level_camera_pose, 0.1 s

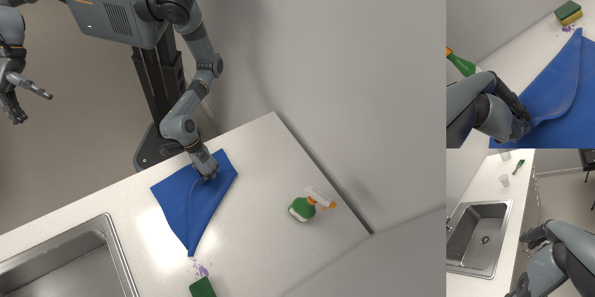R -517 627 465, 57 65 -51, -82 41 -40, 96, tips 17 -13 122, 29 106 124, 6 107 125, -18 107 121. L -41 915 384, 2 100 -2, -73 3 69, 0, tips 16 -36 124, 24 -50 125, 6 -51 126, -13 -47 121. Camera 1890, 2 88 48, 100 -3 0
R371657366557565449418541460096t500500500i500500500m500500500r500500500 L490729346502600498427503569000t500500500i500500500m500500500r500500500

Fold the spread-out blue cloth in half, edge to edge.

L490728346502600498427503568000t506461480i498523488m500513492
